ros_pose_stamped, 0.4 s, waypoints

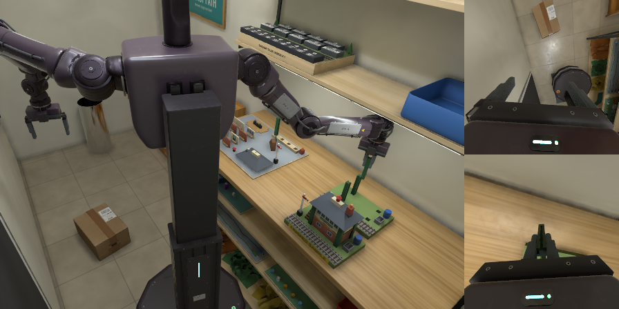R 36 -797 113, 0 -3 -100, -79 -61 2, 15. L 436 461 208, 0 0 -100, 0 -100 0, 110. Base. Camera -814 142 941, 76 -28 -59, -31 -95 5
right_pose: {position: {x: 0.0360, y: -0.7975, z: 0.1133}, orientation: {x: 0.898, y: -0.439, z: 0.005, w: 0.013}}
right_gripper: {position: 0.0155}
left_pose: {position: {x: 0.4358, y: 0.4607, z: 0.2085}, orientation: {x: 1.000, y: 0.000, z: -0.001, w: 0.000}}
left_gripper: {position: 0.1100}
base: {forward: 0.0000, left: 0.0000, turn_left: 0.000}

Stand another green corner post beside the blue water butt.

right_pose: {position: {x: -0.0454, y: -0.7985, z: 0.1129}, orientation: {x: 0.973, y: -0.232, z: 0.002, w: 0.011}}
right_gripper: {position: 0.0005}
left_pose: {position: {x: 0.4360, y: 0.4609, z: 0.2084}, orientation: {x: 1.000, y: 0.000, z: -0.001, w: 0.001}}
base: {forward: -0.0001, left: 0.0000, turn_left: 0.000}
